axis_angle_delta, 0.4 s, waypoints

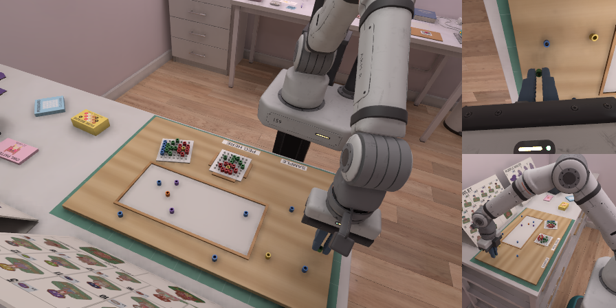R 620 178 60, 0 0 -100, 7 -100 0, 9. Camera 944 99 528, -68 -26 -69, -43 90 8

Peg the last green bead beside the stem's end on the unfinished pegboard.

position: -8.6 -14.1 0.8; rotation: -0.58 0.77 -0.28 0.1; gripper: 0.7
